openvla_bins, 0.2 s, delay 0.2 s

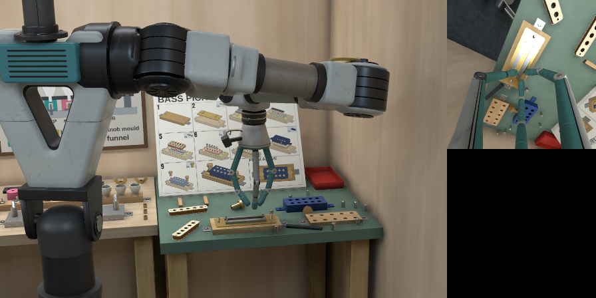R 75 132 1712, 1 96 27, -7 -26 96, 19, tips 0 -16 199, 14 8 199, -14 8 199. Base. Camera 653, -3 -96 -27

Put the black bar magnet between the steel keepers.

154 132 124 130 148 133 28 128 128 128 128 128 128 128 128 128 128 128 128
